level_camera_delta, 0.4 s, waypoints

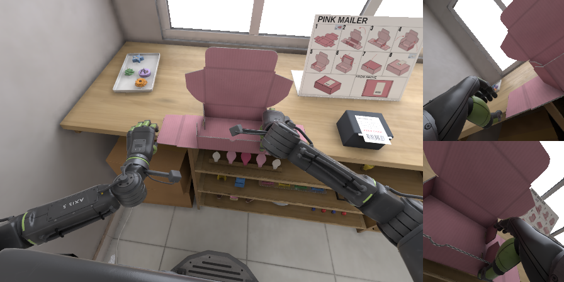R 175 508 419, 8 96 26, 21 -28 94, 96, tips 16 -10 122, 21 106 124, 5 106 125, -12 107 122, -28 103 103. L -184 509 400, -4 73 68, 3 68 -73, 30, tips 15 -24 124, 21 -69 125, 4 -69 125, -12 -70 122, -28 -72 109. Base. Head 8 53. Camera 1370, 0 80 60, 100 0 0

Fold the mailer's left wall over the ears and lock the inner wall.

R500517495492500501490t499502501i500500500m501472501r500500499l500501499 L492514497515496501500t500500500i500500500m500500500r500499500l500501500 B500500500 E500499
